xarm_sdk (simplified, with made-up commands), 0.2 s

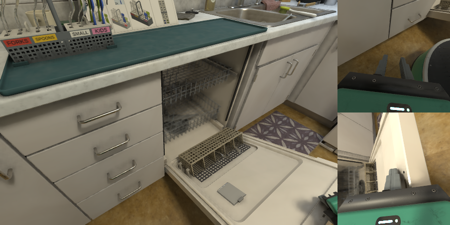R 325 -591 487, 68 -32 -66, -73 -42 -54, 0. L 129 432 410, 72 -20 -66, -26 -97 1, 31. Base. Head -3 41. Camera 135 -5 1109, 75 -4 -66, -6 -100 0
right.set_servo_cartesian([325.3, -590.5, 487.0, -140.7, -31.3, -82.8])
right.set_gripper_position(0)
left.set_servo_cartesian([129.3, 431.8, 409.9, 179.5, -48.5, -14.8])
left.set_gripper_position(241)
base.move(0.0, 0.0, 0.0)
head.move(-3.3, 41.2)

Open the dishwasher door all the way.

right.set_servo_cartesian([305.1, -602.8, 437.8, -142.9, -32.0, -81.7])
right.set_gripper_position(3)
left.set_servo_cartesian([129.4, 431.8, 410.0, 179.5, -48.5, -14.8])
